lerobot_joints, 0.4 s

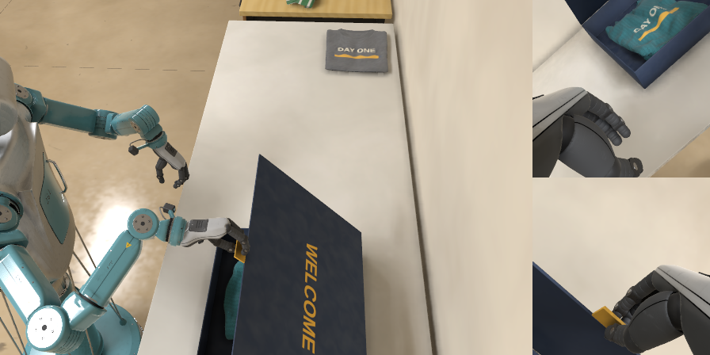R joints 61 65 -36 112 23 -68 55, 599 -416 415, 60 -19 -78, 74 -24 63, 0, tips 15 38 124, 21 54 124, 4 53 124. L joints 51 18 -42 108 41 -104 36, 454 70 187, -28 0 -96, -90 36 26, 28, tips 15 -25 124, 21 -68 125, 4 -69 125. Torso joints 347. Base. Camera 508 -1208 1434, 14 69 -71, 97 -22 -3
{"right_j1.pos": 61.2, "right_j2.pos": 64.7, "right_j3.pos": -36.3, "right_j4.pos": 111.9, "right_j5.pos": 23.2, "right_j6.pos": -68.2, "right_j7.pos": 54.7, "right_grip.pos": 0, "right_thumb_x.pos": 15.2, "right_thumb_y.pos": 38.2, "right_thumb_z.pos": 124.1, "right_index_x.pos": 20.7, "right_index_y.pos": 53.9, "right_index_z.pos": 124.5, "right_middle_x.pos": 4.5, "right_middle_y.pos": 52.8, "right_middle_z.pos": 124.4, "left_j1.pos": 50.8, "left_j2.pos": 18.1, "left_j3.pos": -42.4, "left_j4.pos": 108.5, "left_j5.pos": 41.5, "left_j6.pos": -103.7, "left_j7.pos": 36.2, "left_grip.pos": 30, "left_thumb_x.pos": 14.9, "left_thumb_y.pos": -25.0, "left_thumb_z.pos": 124.2, "left_index_x.pos": 20.7, "left_index_y.pos": -68.5, "left_index_z.pos": 125.1, "left_middle_x.pos": 4.0, "left_middle_y.pos": -68.5, "left_middle_z.pos": 125.2, "t1.pos": 347.4, "forward.pos": 0.0, "left.pos": 0.0, "turn_left.pos": 0.0}

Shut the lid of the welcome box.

{"right_j1.pos": 50.0, "right_j2.pos": 71.3, "right_j3.pos": -35.3, "right_j4.pos": 122.1, "right_j5.pos": 15.7, "right_j6.pos": -66.9, "right_j7.pos": 66.3, "right_grip.pos": 0, "right_thumb_x.pos": 15.5, "right_thumb_y.pos": 48.0, "right_thumb_z.pos": 120.8, "right_index_x.pos": 20.4, "right_index_y.pos": 52.9, "right_index_z.pos": 124.1, "right_middle_x.pos": 4.6, "right_middle_y.pos": 48.3, "right_middle_z.pos": 122.5, "left_j1.pos": 50.9, "left_j2.pos": 18.1, "left_j3.pos": -42.4, "left_j4.pos": 108.4, "left_j5.pos": 41.4, "left_j6.pos": -103.8, "left_j7.pos": 36.2, "left_grip.pos": 30, "left_thumb_x.pos": 14.8, "left_thumb_y.pos": -25.0, "left_thumb_z.pos": 124.2, "left_index_x.pos": 20.6, "left_index_y.pos": -68.4, "left_index_z.pos": 125.1, "left_middle_x.pos": 3.3, "left_middle_y.pos": -69.4, "left_middle_z.pos": 125.2, "t1.pos": 347.4, "forward.pos": 0.0, "left.pos": 0.0, "turn_left.pos": 0.0}
